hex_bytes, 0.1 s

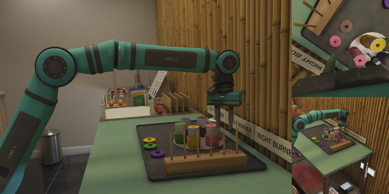R 266 262 916, 0 100 0, -86 -1 51, 31. Base. Camera 1168, -1 15 99, 100 6 0

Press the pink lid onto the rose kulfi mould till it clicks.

8257E68908007FE80DB6B800800800
